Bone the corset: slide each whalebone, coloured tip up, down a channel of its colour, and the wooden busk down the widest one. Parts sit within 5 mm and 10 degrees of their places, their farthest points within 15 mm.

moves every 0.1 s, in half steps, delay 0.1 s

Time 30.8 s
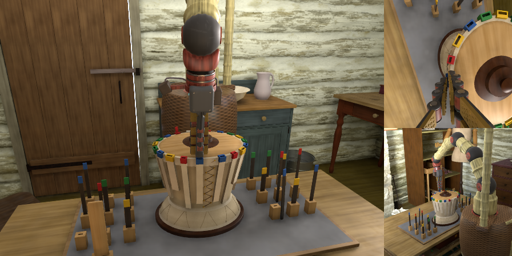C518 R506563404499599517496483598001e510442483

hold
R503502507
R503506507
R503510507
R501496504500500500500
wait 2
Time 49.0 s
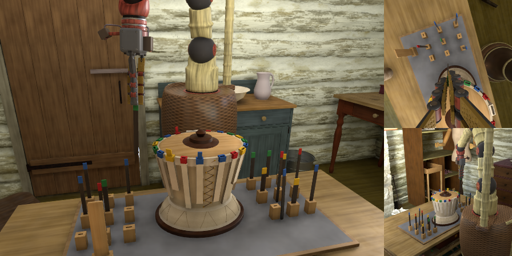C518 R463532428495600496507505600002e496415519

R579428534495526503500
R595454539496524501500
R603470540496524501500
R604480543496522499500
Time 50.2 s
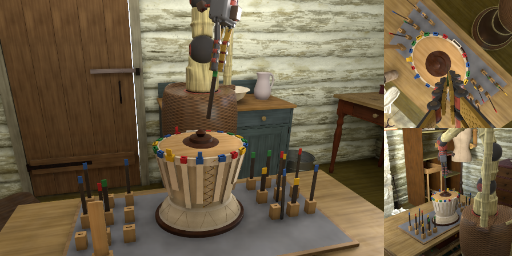C518 R522515451486598489554517583002e516403551

R570532527496514499500
R540536517498510498500
R513534504
R498520500
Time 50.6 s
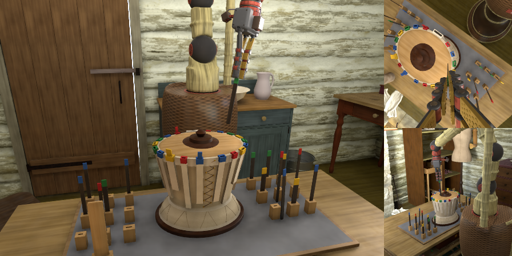C518 R537522456484598488562520576002e519404551

hold
R496498501500500500500
hold
hold
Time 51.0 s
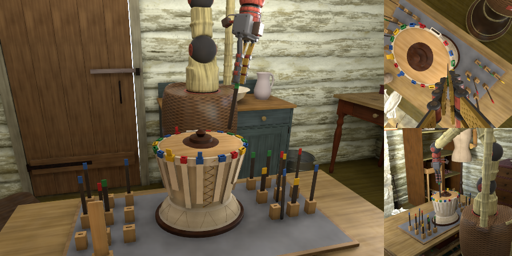C518 R537525456485598488563519575002e519404550

R501500504
R501502506
R501504508
R503504509
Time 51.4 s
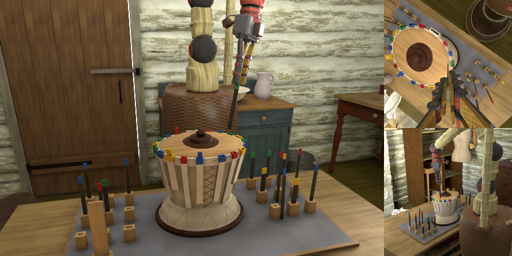C518 R537525456484598488563519575002e520404550

R503504509
R503504507
R503504507
R503504509
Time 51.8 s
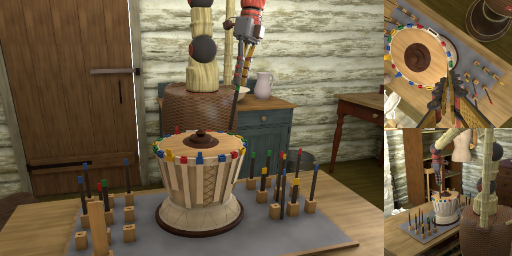C518 R538527458484598488563519575002e520404550

R503504509500500502500
R503506509
R503506507
R501506504
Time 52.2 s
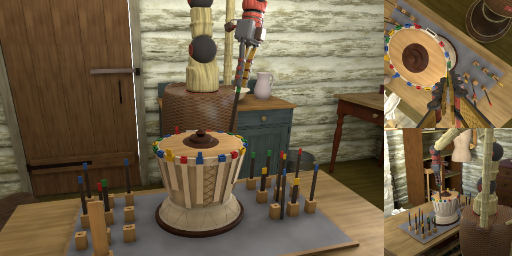C518 R539528459483598488563520575002e520404550

R498506502
R496508501
R496508501
R496508501
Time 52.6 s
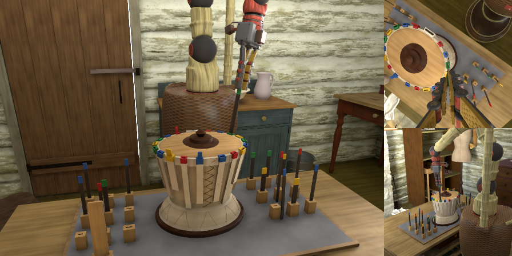C518 R540530459484598488563520575002e521405549

R496508501
R494508501
R494506501
hold
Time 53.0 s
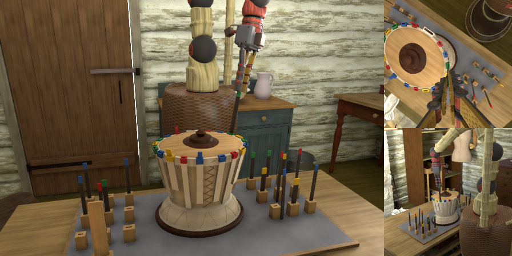C518 R539532459484598488563520575002e521405549

hold
hold
R496510501
R492524499
R489544496
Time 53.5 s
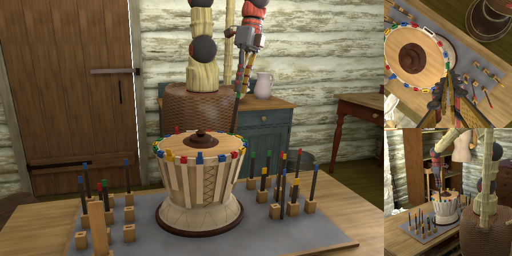C518 R539534459484598488563520575002e521406547

R487560494
R485572493
R485574493
R485574493
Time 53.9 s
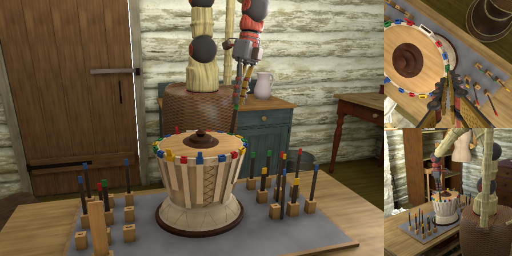C518 R538544457484598488563520575002e523408541

R485572493
R487560496
R488546498
R492530499
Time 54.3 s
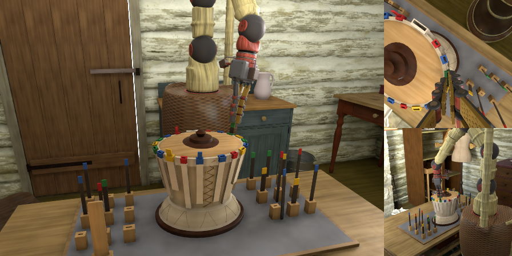C518 R535558456484598488563520575002e525414531

R494518501
R496510501
R496506501
R496508501
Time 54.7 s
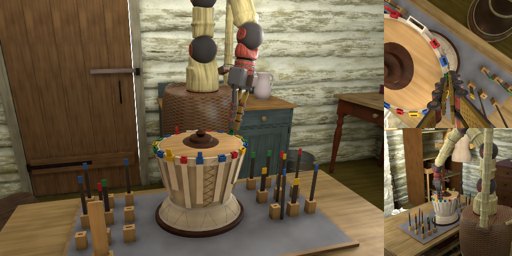C518 R535562455484598488563520575002e526415529

hold
R496510501
hold
hold
R496506501502500498511
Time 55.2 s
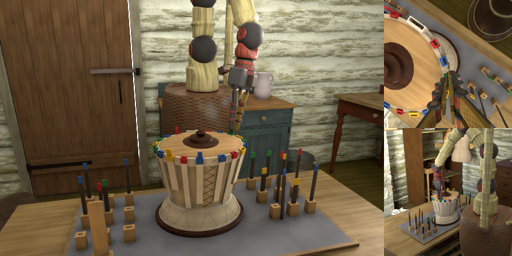C518 R535562455483598488563520575002e526416528

R496502501
R495502503500500500500
hold
hold
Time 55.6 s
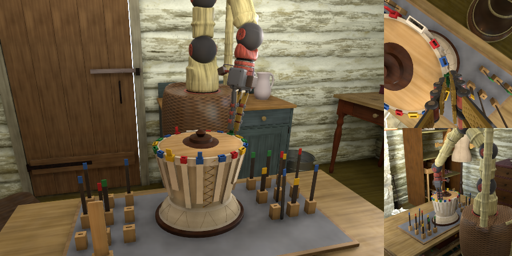C518 R534563455484598488563519575011e526416528

R499490504500500500508
R501480504
R503468505
R505458505
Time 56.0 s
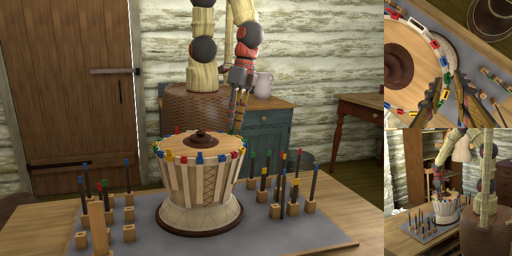C518 R535561455484598488563520575023e526415529

R501456506500498500500
R483470503502494498500
R460486497504490499500
R430496492506482499500
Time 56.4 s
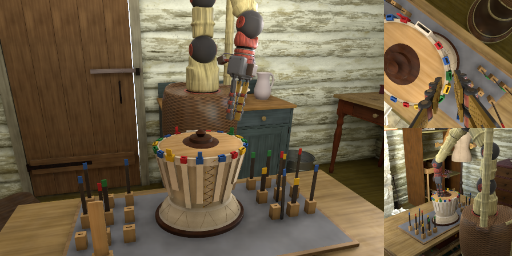C518 R532554456485598489560518578023e523411534

R405498487506476499500
R391500487507472497500
R386498488507470497500
R386496488506470499500
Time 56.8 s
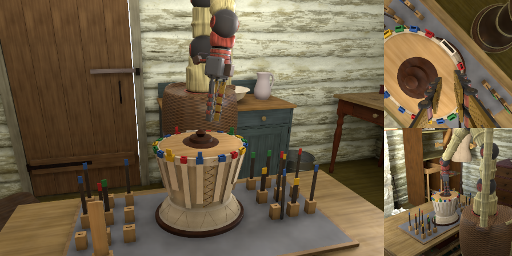C518 R514554453488599491546514588023e517411533

R386496488506470499500
R388498488506470499500
R389498486506470499500
R389496486506470499500
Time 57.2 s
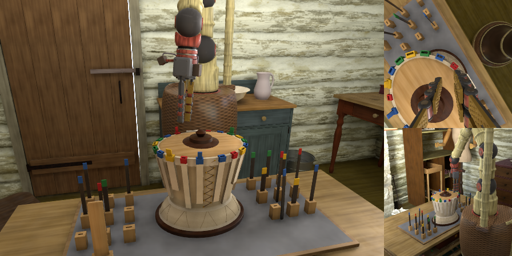C518 R491554451492600493526508596023e508412529

R388498488506470499500
R390508489504470499500
R394522489504468499500
R402542489504468499500
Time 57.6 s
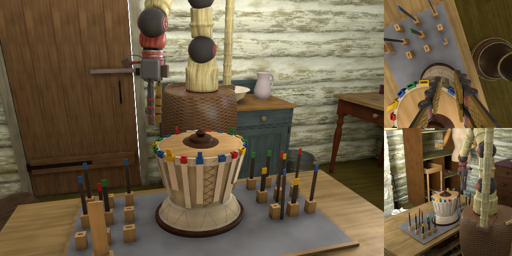C518 R468556448496600497505504600023e498415523

R415560489505468497500
R428574491505470497500
R442574494502474498500
R465560500500484500500
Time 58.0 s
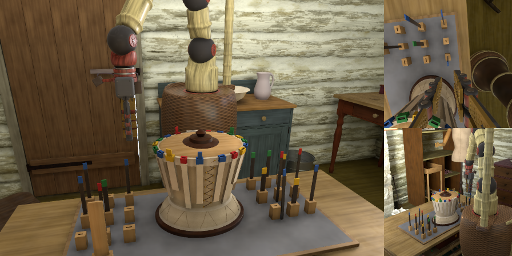C518 R450569445500600500483500599023e485424512

R486540502
R499516504498498502500
R502502502
hold
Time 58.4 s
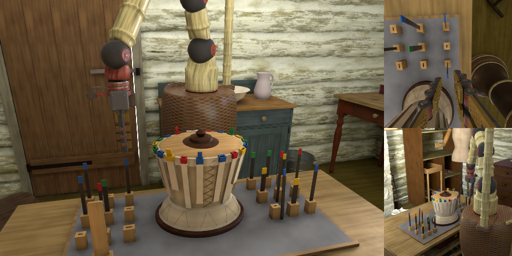C518 R447576445500600500478500597022e480430508

hold
hold
hold
hold
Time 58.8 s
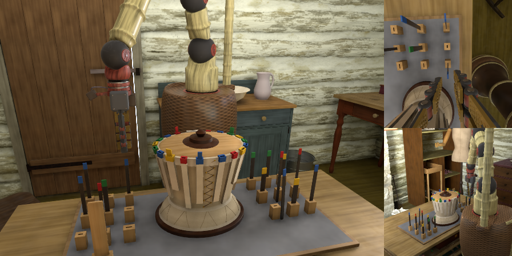C518 R447577445500600500478500597023e480430508

hold
R502498502
hold
hold
hold
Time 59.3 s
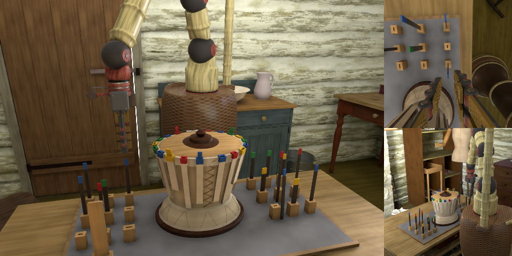C518 R447577445500600500478500597022e480430507

R501504504500500500490
R501512504
R501528504
R502536502
R502536502502500500500
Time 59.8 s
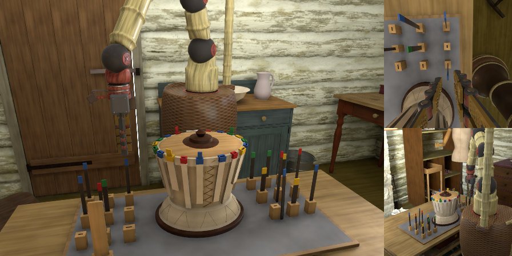C518 R447580445500600500478500597023e479432506

R502526502502500500479
R501512504
R501504504
hold
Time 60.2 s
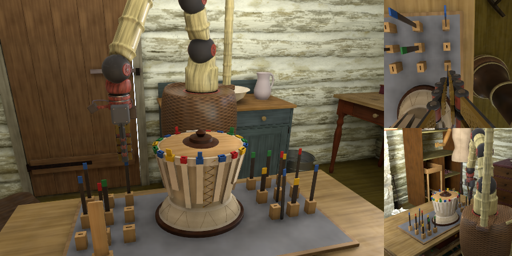C518 R447586444500600501478499597002e478436503

hold
hold
hold
R501500504
